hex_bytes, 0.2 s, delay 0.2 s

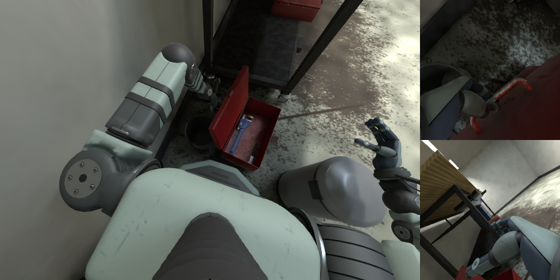R 469 383 176, -66 -6 75, 75 -3 66, 81, tips 13 -10 103, 18 89 104, 3 90 105, -11 90 102. L 86 677 443, 87 48 -15, 44 -87 -22, 0, tips 13 -31 104, 18 -43 106, 4 -45 105, -10 -43 102. Camera 912, 0 93 36, 100 0 0

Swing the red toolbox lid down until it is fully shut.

8008008008008008000008008008008008008008008008008008008007BA93D8CE82784B7B7FFF80A7B57D17F785F7D18008047E8800831800
